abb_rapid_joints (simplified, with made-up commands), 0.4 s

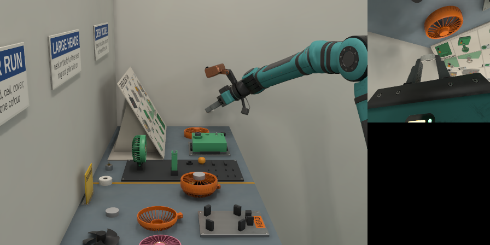R joints 35 20 90 58 38 -78, 880 -438 107, 82 7 -57, -8 100 0, 32. Base. Camera 77 1109 509, 50 -83 -26, -86 -52 1
MoveAbsJ [35.4,20.2,89.6,58.5,38.4,-77.7], v10, fine, tool0;
g_MoveTo 32.2;
Set_base [0.0,0.0,0.0];

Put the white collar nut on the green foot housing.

MoveAbsJ [30.9,13.0,97.5,59.8,40.1,-80.8], v300, fine, tool0;
g_MoveTo 28.3;
Set_base [-0.1,0.0,0.0];
